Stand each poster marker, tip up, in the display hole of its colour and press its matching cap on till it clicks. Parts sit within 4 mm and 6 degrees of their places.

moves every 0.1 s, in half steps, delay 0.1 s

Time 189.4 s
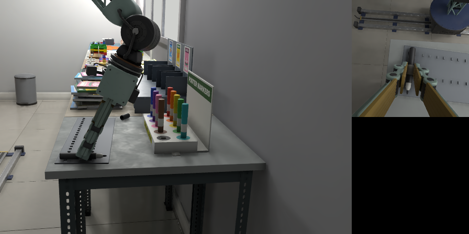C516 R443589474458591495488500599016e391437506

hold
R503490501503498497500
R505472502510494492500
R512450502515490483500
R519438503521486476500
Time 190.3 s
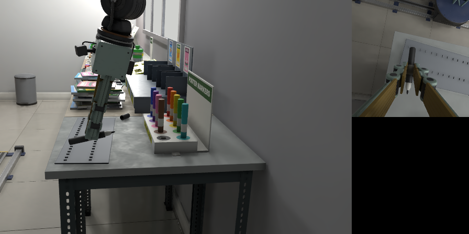C516 R450572476481598507472488595016e379413501

R544468518523486467500
R545474520523486467500
R547480520522486465500
R548484521522486465500
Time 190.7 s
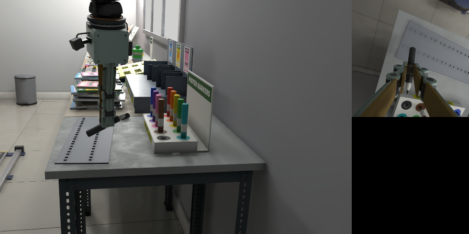C516 R459566480501598520459482589016e374407497

R549488523522486465500
R549494523524488464500
R549498525524488464500
R550500522524488464500
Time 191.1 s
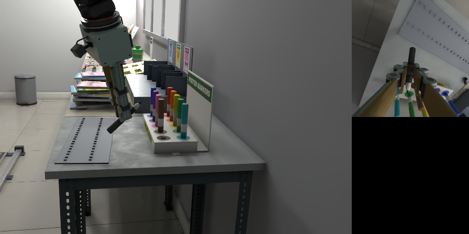C516 R468564485520591535446481582016e372408492

R550504522522486465500
R549508523523486462500
R545510525523488462500
R543510521523490462500
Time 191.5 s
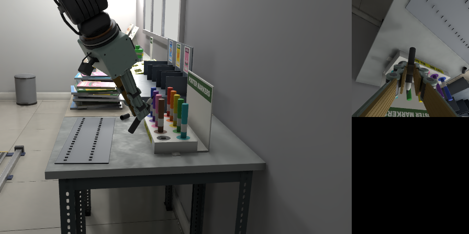C516 R478564490536579550433484573016e373416485

R541512520523488462500
R536514520523488462500
R531516517521488463500
R528516515522490465500
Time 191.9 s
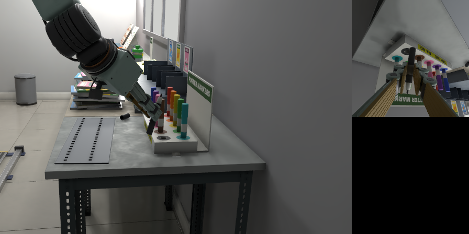C516 R486566494547561564424492564016e376430478

R523516514518492471500
R518514512514494477500
R508510510509498485500
R503506503506500493500
